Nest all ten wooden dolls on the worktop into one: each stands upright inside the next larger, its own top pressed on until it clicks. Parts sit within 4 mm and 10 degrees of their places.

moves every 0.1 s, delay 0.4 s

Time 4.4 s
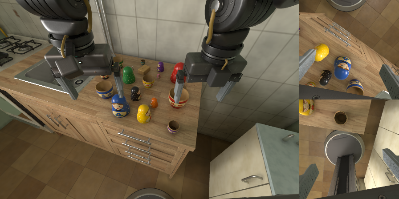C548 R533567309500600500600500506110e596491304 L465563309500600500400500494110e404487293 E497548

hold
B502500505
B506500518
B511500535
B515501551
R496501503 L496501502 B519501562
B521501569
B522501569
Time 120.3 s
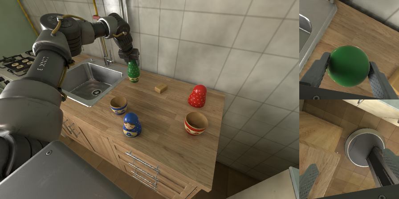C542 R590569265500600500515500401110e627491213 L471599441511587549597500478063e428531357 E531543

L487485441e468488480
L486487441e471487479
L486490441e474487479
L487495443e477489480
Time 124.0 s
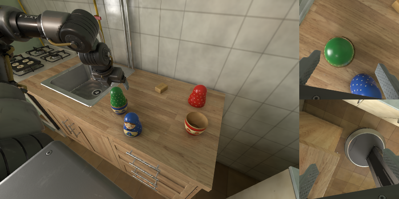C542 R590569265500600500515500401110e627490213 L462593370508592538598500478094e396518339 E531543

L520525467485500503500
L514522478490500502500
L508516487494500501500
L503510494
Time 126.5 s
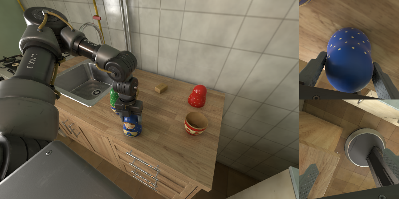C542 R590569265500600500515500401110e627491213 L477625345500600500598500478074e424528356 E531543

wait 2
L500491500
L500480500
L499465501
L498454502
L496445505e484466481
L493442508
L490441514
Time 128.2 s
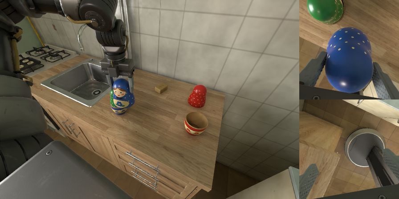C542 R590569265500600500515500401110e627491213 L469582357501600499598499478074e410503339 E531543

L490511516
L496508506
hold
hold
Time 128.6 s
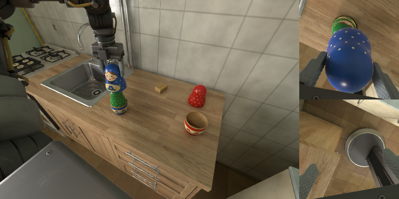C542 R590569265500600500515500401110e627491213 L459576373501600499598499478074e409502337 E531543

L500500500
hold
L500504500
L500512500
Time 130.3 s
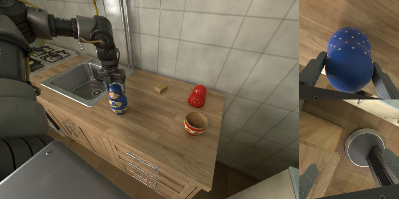C542 R590569265500600500515500401110e627491213 L456607377500600500597500477074e406519346 E531543

L500496500
L503487499
L515477496
L529472490
L541471485
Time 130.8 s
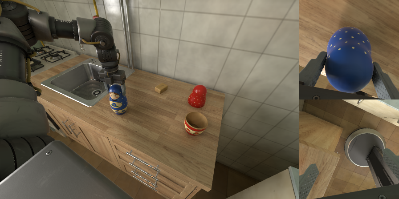C542 R590569265500600500515500401110e627491213 L456608377500600500597500477074e406520347 E531543

L548474483e536477502
L552477483e541478502
L552480483e543480502
L552482483e543483501
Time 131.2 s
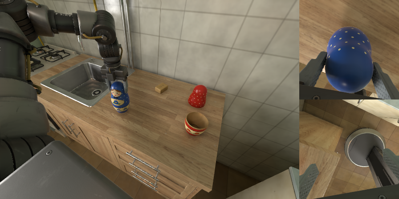C542 R590569265500600500515500401110e627491212 L461601375500600500597500477074e410516346 E531543

L553483482
L553484481
L553485482500499500500
L554486482
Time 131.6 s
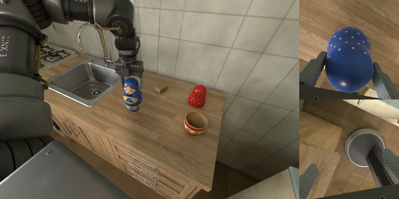C542 R590569265500600500515500401110e627490213 L480592369499600500597500477074e425508347 E531543

L554487482
L554488482e549491489
L554489482e550492486
L554490482e550494484
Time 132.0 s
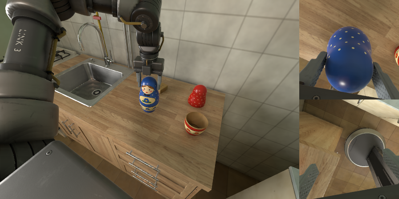C542 R590569265500600500515500401110e627490213 L501586362500600500597500478074e442503347 E531543

L554491481e551498483
L554494482e550501481
L552497483e550504479
L546502485e544506481
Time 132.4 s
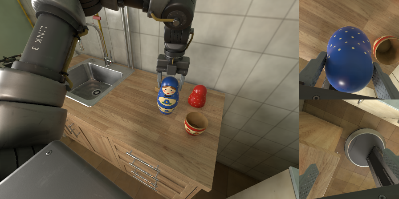C542 R590569265500600500515500401110e627490213 L522582355499600500598500478074e462500343 E531543

L537505487e536508485
L524509492e523509492
L513510496e513509497
L504507499e504504500
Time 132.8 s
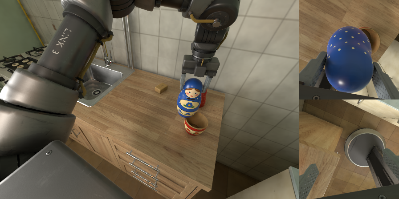C542 R590569265500600500515500401110e627490213 L544580348499600499598500478074e483500336 E531543

hold
hold
L499498499
hold
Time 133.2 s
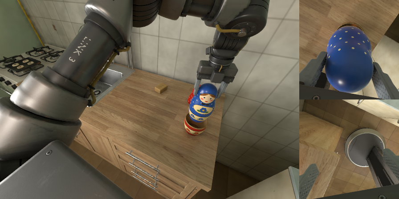C542 R590569265500600500515500401110e626491213 L554583345500600500598500478074e493504332 E531543

hold
hold
L499504499
L498512499
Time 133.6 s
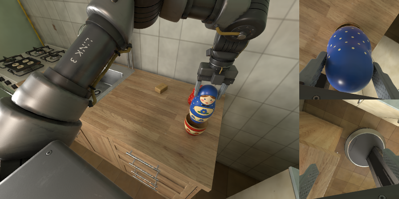C542 R590569265500600500515500401110e627491213 L555584345500600500598500478074e494504332 E531543

L498523499
L499529500
L500533500
L500531500
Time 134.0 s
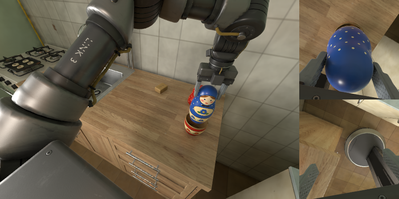C542 R590569265500600500515500401110e627491213 L555585344500600500598500478074e494504332 E531543

L500526499
L499520499
L499514499
L499512500500500500514
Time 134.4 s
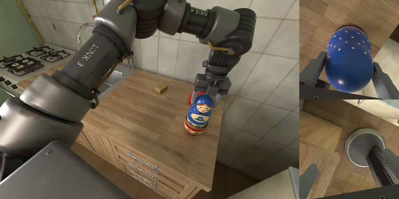C542 R590569265500600500515500401110e627491213 L555595344500600500598500478074e494510336 E531543

L500507500500500500513
hold
hold
hold
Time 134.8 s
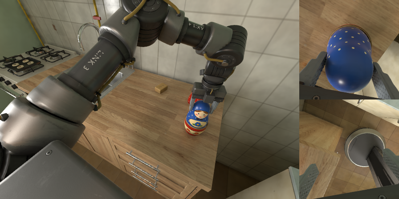C542 R590569265500600500515500401110e627491213 L555605344500600500598500478074e495516339 E531543

hold
hold
hold
L500492500
L500482500500500500516
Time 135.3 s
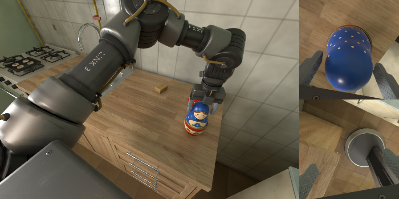C542 R590569265500600500515500401110e627491213 L555607344500600500598500478087e495518339 E531543

L500468500
L501462503501500500500
L507471521506503498500
L514487541511506497500e509492488
L518503554515508496500
L520510558516508496500
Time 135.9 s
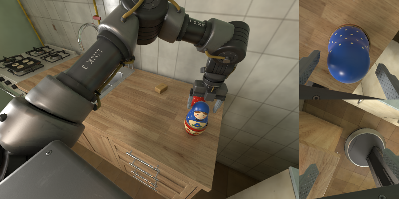C542 R590569265500600500515500401110e627491213 L555600344500600500598500478103e495514338 E531543

L520515557516508495500
L520515557516508494500
L519516555515508493500e507529511
L519516553514508493500e505534513
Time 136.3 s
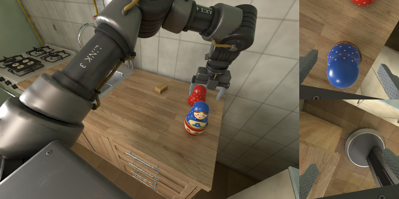C542 R590569265500600500515500401110e627491213 L559593358504599512596500472103e497510334 E531543

L517515548513507494500e503534513
L514513540511505495500e503529510
L510509529509503496500e501521507
L507506518506502497500
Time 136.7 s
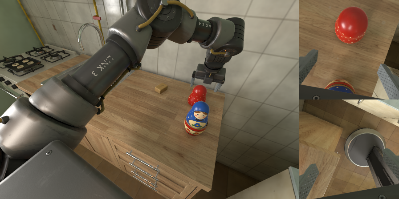C542 R590569265500600500515500401110e627491213 L567599379512594530592500462103e502518335 E531543

L504503509503502498500
hold
hold
hold
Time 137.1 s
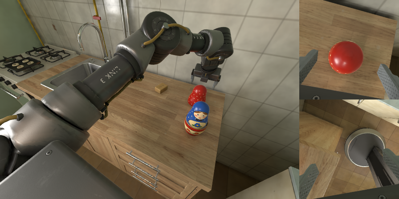C542 R590569265500600500515500401110e627491213 L572604395521588542589500455103e503530339 E531543

hold
L500506499
L500513499
L500524499
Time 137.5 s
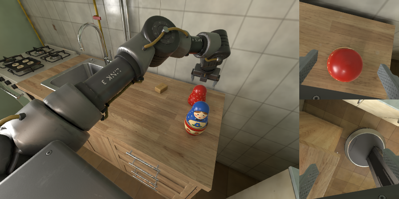C542 R590569265500600500515500401110e627491213 L574604398523587544588500453103e503531339 E531543

L500530500
L500532500
L500529500
L500521500
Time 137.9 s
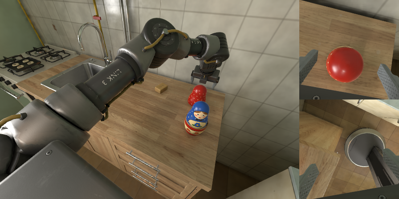C542 R590569265500600500515500401110e627491213 L574608397523587544588500453103e503533340 E531543

L500514500501500500460
L500508500500500500460
L500503499500500500460
L499500500500500500460
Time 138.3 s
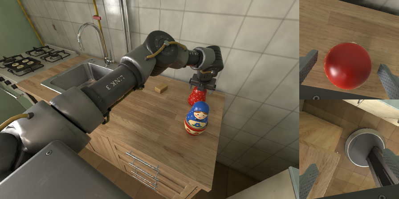C542 R590569265500600500515500401110e627491213 L574619397523587544588500453103e504540341 E531543

L500500500500500500490
L499500500500500500490
L500500500500500500490
hold
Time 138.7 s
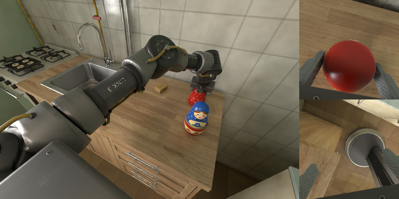C542 R590569265500600500515500401110e627491213 L574622397523587544588500453081e505543341 E531543

hold
hold
L500493500
L500483499
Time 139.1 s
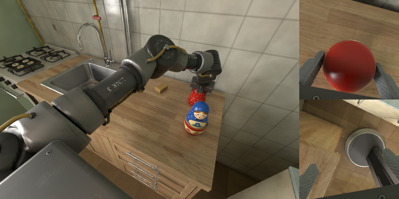C542 R590569265500600500515500401110e627491213 L574622398523587544589500453081e504543341 E531543

L499469497
L497459493
L494451486
L492449479
L490451473e483457496
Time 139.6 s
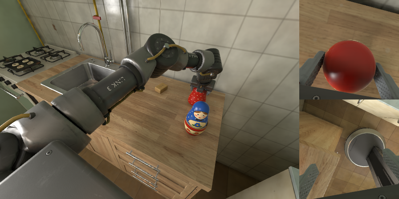C542 R590569265500600500515500401110e627491213 L574621397523587544589500453081e504541341 E531543

L489453469e483457493
L488456466
L487457463
L486460461
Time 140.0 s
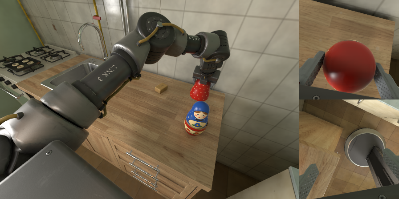C542 R590569265500600500515500401110e627491213 L572602393523586545589500453081e499528341 E531543

L486462459
L485465458
L484468456e485466482
L483473453e486464477
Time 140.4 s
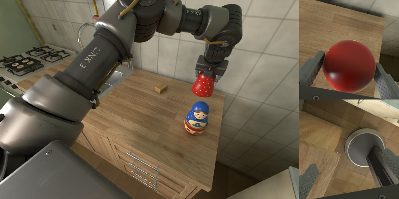C542 R590569265500600500515500401110e627491213 L567585380523586545588500453081e492512338 E531543

L483480452e488470479
L486495458e493481485
L489509468e498486487
L494517482e502494493
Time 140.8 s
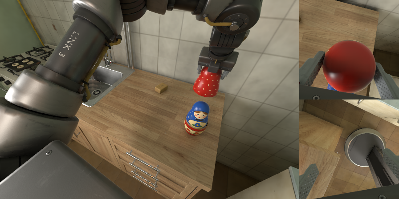C542 R590569265500600500515500401110e627491213 L562571363524586545588500453081e486499333 E531543

L497516492e503500498
L499510498
hold
hold
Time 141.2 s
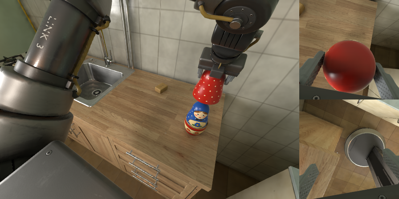C542 R590569265500600500515500401110e627491213 L556567348523586545589500453081e483490327 E531543

hold
L500508500
L500519501
L500535501
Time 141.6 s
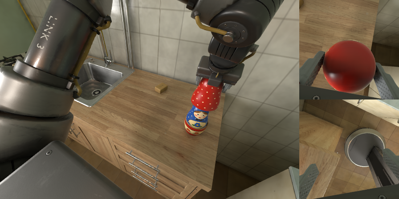C542 R590569265500600500515500401110e627491213 L555571345523587544589500453081e483490326 E531543

L500545501
L499551500
L500548499e516526512
L499540499e514522509
